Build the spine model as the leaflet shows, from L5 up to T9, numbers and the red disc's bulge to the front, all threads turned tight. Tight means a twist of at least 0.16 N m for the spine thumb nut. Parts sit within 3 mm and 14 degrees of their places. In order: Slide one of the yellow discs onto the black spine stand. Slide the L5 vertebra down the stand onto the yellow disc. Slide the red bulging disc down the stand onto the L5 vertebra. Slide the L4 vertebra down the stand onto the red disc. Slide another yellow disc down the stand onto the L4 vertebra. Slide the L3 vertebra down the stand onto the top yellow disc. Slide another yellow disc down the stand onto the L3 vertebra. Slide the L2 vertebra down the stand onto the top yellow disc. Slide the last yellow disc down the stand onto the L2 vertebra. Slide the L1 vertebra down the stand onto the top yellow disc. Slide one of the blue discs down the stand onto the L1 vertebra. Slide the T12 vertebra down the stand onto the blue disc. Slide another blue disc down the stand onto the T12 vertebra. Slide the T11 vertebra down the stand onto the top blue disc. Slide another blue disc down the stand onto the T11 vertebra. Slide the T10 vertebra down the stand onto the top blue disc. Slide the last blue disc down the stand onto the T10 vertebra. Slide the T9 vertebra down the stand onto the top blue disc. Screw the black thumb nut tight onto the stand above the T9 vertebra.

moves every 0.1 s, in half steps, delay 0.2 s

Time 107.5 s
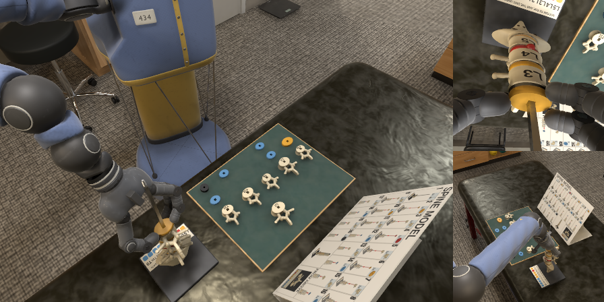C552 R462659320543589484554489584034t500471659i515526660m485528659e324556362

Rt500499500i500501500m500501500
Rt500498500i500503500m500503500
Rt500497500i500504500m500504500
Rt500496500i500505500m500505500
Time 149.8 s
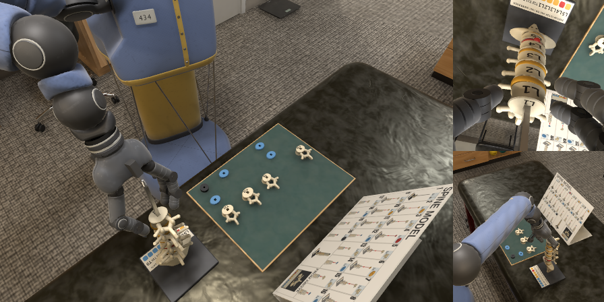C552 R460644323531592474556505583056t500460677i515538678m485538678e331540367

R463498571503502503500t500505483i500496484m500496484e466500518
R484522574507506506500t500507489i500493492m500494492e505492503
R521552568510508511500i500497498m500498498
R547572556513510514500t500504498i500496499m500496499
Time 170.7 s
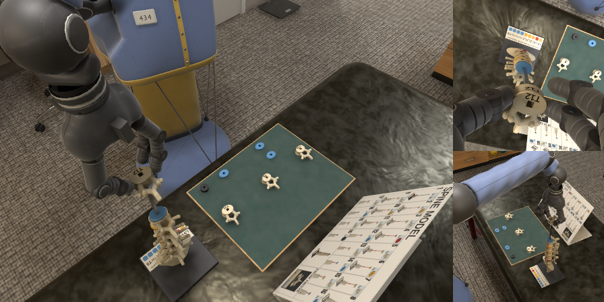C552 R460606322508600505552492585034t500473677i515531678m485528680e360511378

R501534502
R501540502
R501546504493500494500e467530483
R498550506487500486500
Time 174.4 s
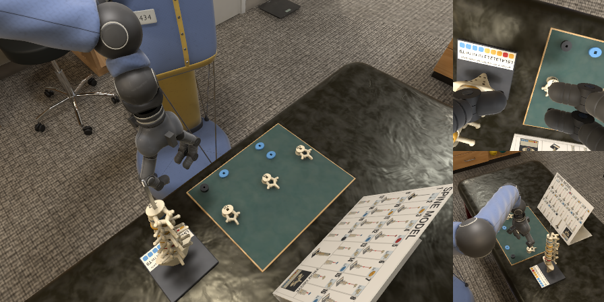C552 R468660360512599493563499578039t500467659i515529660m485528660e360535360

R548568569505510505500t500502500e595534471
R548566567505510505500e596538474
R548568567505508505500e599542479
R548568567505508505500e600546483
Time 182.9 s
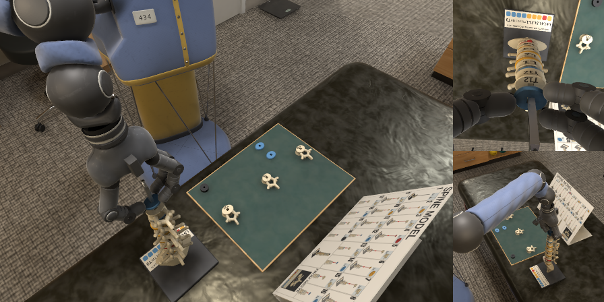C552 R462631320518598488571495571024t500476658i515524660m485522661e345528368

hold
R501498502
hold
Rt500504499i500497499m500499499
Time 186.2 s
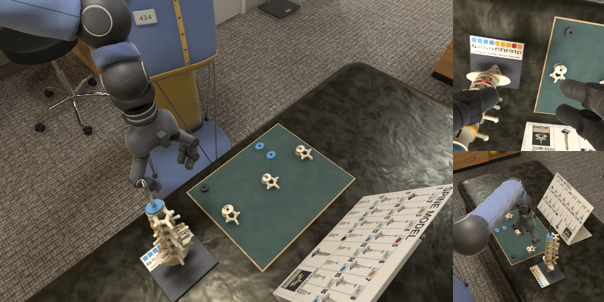C552 R468651352513599493567497575064t500456670i515543672m485542672e354529365

R559586526505494505500e591542460
R556592515505492505500e591550462
R554594508505492505500e588558464
R550594505505494505500e587562467
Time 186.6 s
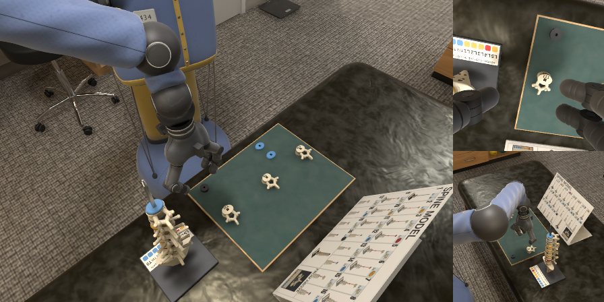C552 R481670358508600497563497578064t500456670i515543672m485542672e376537356

R551592503505494505500e586560473
R545580504503494505500e574554478
R534562503501496502500e556548484
R518532503500498500500
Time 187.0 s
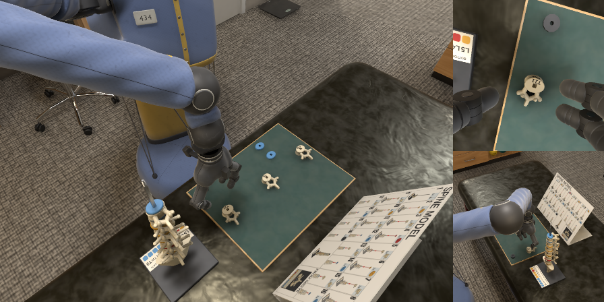C552 R492690358503600501559497580064t500456670i515543672m485542672e395549351

hold
hold
R501498502
hold
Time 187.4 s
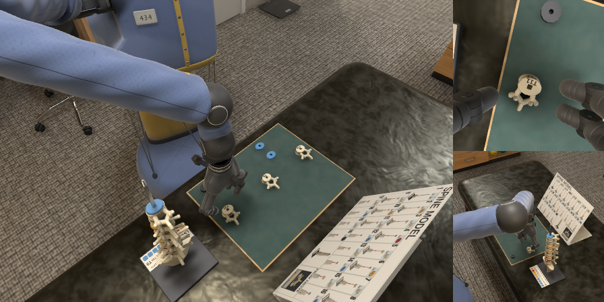C552 R494694358503600502559497581064t500456670i515543672m485542672e398552350

hold
R502498501
hold
R501498502
hold
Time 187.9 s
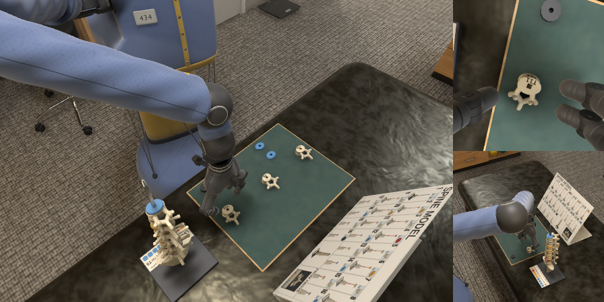C552 R494695358503600502559497581064t500456670i515543672m485542672e399552350

hold
R501522502500502500500
R503546503
R501554502499502502500
R501546502e517534490
R499534504e510522494
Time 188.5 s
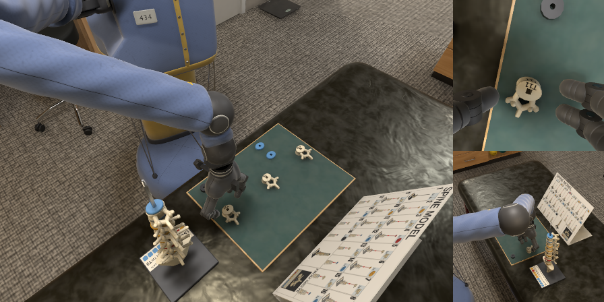C552 R495703358502600502560497580064t500456670i515543672m485542672e401558348

R499524504
R501512502
hold
hold
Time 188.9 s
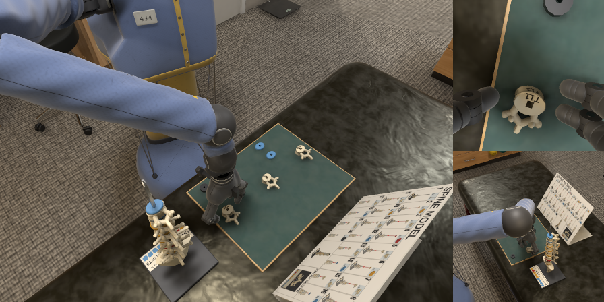C552 R494709358502600502560498580064t500456670i515543672m485542672e403562347

hold
hold
R499496502
hold
R499496502
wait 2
Rt500492506i500491504m500491504
Rt500508507
Rt500509506i500491504m500491504
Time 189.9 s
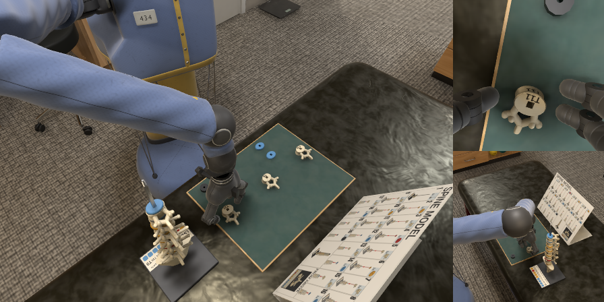C552 R494709358502600501560498580064t500456670i515543672m485542672e403561347

Rt500517502i500493503m500491503
Rt500517500m500491503
Rm500489502
Rm500490501
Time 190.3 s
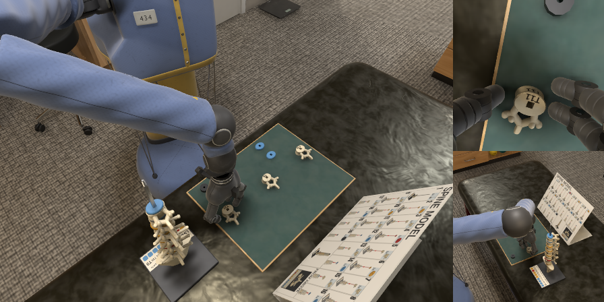C552 R494709358502600501560498580045t500465677i515533677m485532677e403561347

Rt500504500m500491500
Rt500506499m500486498
Rt500508498m500482496
Rt500511497m500480494
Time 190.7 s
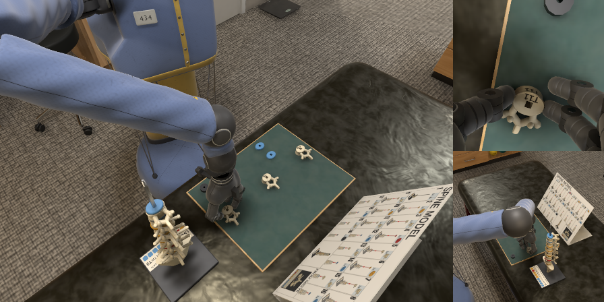C552 R494709358502600501560498580033t500473678i515531678m485526680e403561347

Rt500514495m500479492
Rt500512496m500492498
hold
R501494502t500508498m500494499
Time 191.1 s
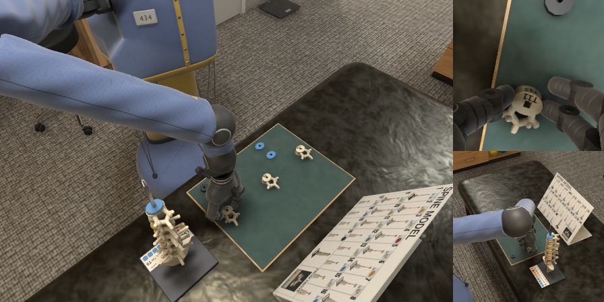C552 R494709358502600502560498580032t500474677i515531678m485525680e403561347

R501480502m500491498
R501464502t500505498
R499448502m500489497
R499444502500500500500e485464510
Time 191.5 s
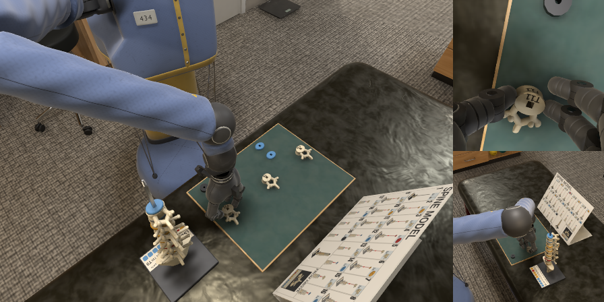C552 R495705358502600501560498580032t500475677i515531678m485527681e402559348

R499462502e492474508
R501486502e498494501
Re499506498
hold
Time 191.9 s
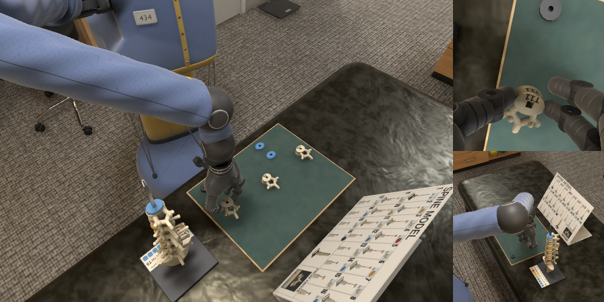C552 R494698358503600501560497580032t500475677i515531678m485527681e400554349

R500490500
R495460497
R490426491501498498500
R487406486501496498500e458448518
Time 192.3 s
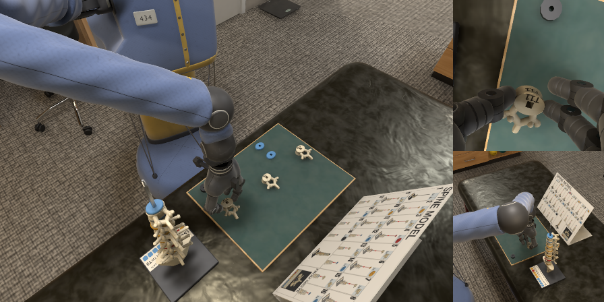C552 R494694358502600501560497580032t500475677i515531678m485527681e398552350

R483398485e458440524
R485396486502496501500e460444525
R486396484502496501500e458448526
R486396484502496501500e460450527
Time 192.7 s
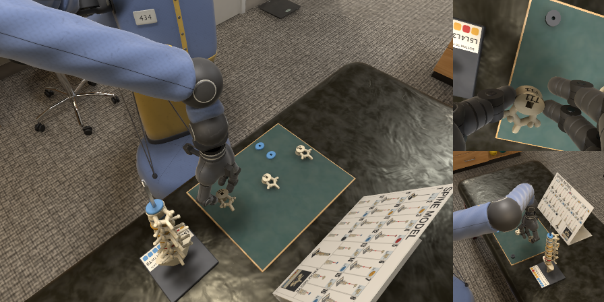C552 R490673354504600502558496582032t500475677i515531678m485527681e388539355

R485396486502496501500e463452530
R486396484e465452530
R486396484500498500500e467454531
R486396484501496498500e471456532
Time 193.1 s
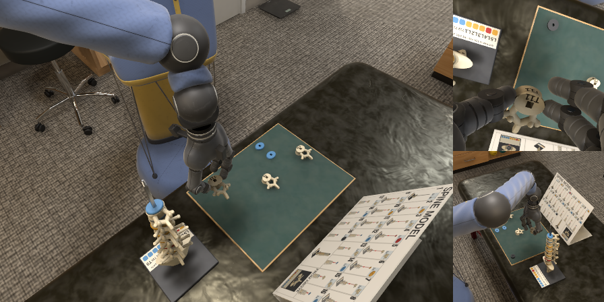C552 R487651350505600503555495583032t500475677i515531678m485527681e379528362

R486396484e472456534
R486398484502496501500e479458534
R485396486502496501500e482458535
R486396484500496500500e484460535
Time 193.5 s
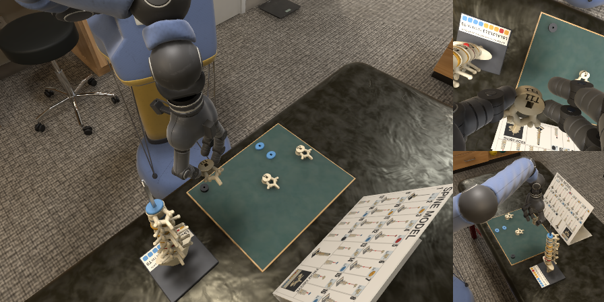C552 R483629346506600504553494585032t500475677i515531678m485527681e373518370

R482398483500496500500e488460536
R476404475e489464534
R465414462500498500500e487470532
R450434447e483478524
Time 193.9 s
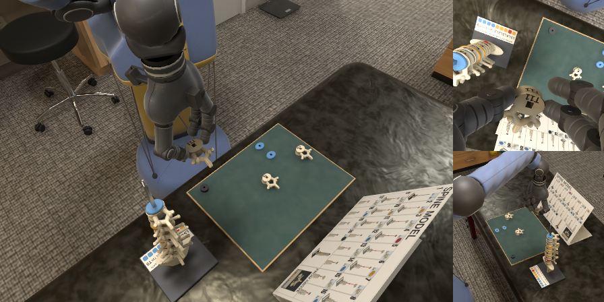C552 R478607342507600504551493586032t500475677i515531678m485527681e368509378

R440456438500498500500e481488516
R436478435e482498506
R442498439499500502500e485506496
R459518458e489512489
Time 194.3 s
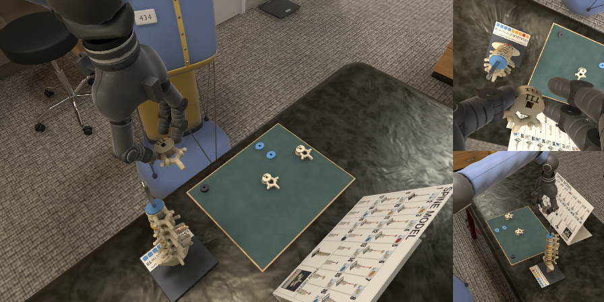C552 R466597328508600505549492587032t500475677i515531678m485527681e363505382

R478530480
R493520496
R499504502
hold
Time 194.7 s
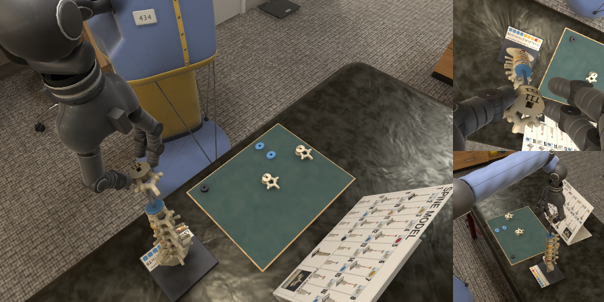C552 R460602322507600505550492587032t500475677i515531678m485527681e361508380

hold
R501504502
R503512503
R503518503
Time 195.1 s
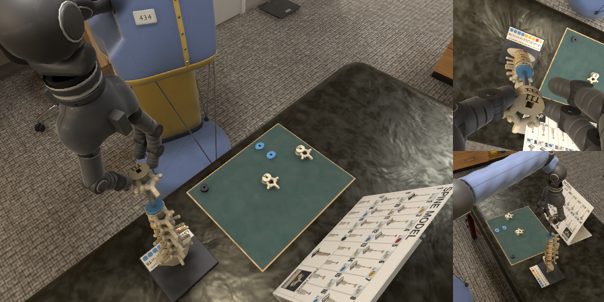C552 R460602322507600505550492586032t500475677i515531678m485527681e361508380

R501518504
R501522504
R501526504
R501538502
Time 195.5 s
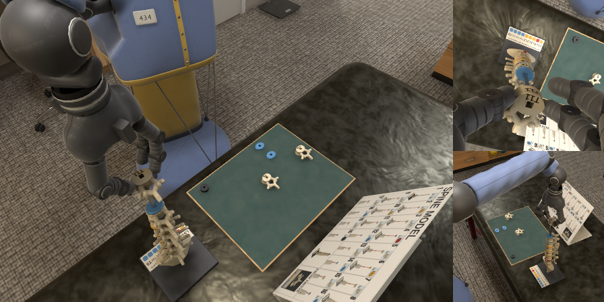C552 R460607322507600505550492587032t500475677i515531678m485527681e360510378

R501550502
R501562504e495532474
R501566504e494532476
R501552504e495528478
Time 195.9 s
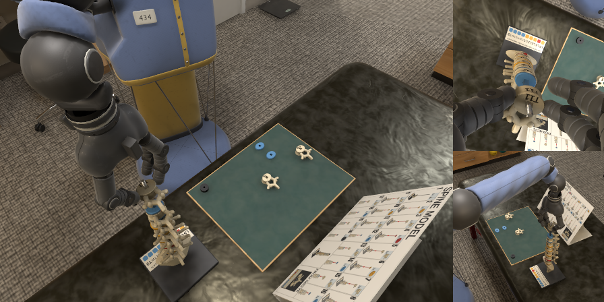C552 R460618322507600505550492586032t500474677i515531678m485526680e359515374

R501532502
R501512504
hold
hold
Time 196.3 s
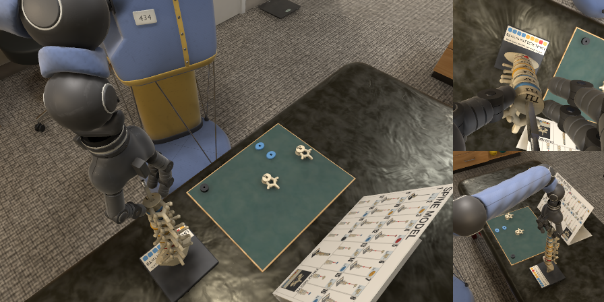C552 R460627322507600505550492586032t500474677i515531678m485526680e358519371

R501496502
Rt500494500i500506500m500505500
Rt500495500
Rt500496499
Rt500494499m500504499
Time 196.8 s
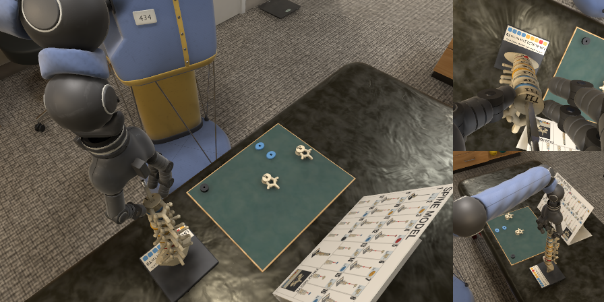C552 R460627322507600505550492586036t500472677i515533678m485528680e358519371

Rt500493500m500503499
Rt500493501m500503499
Rm500503499
Rt500498500m500503499
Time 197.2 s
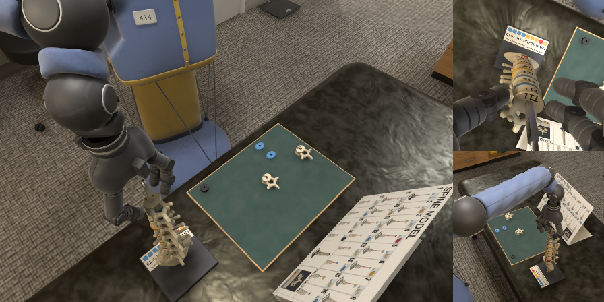C552 R460627322507600505550492586047t500465676i515537678m485532680e358519371

Rm500503499
hold
hold
R478490529t500496492i500501488m500502487
R458484557500502500500t500501486i500498482m500498482
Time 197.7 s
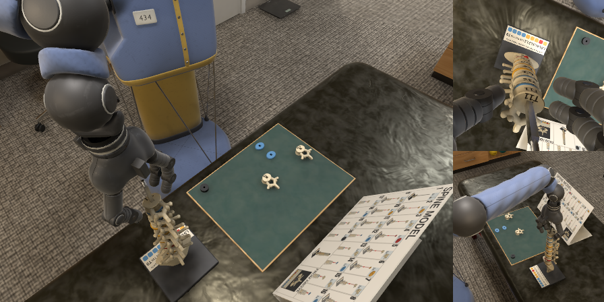C552 R460627322507600505550492586052t500462676i515537678m485536678e358519371

R465492576t500503484i500497485m500498484e446500517
R490512582499504502500t500507489i500494492m500494492e471502507
R529536578501506502500i500498498m500498498e509510488
R558550569501506502500t500504498i500496499m500496499e540516475
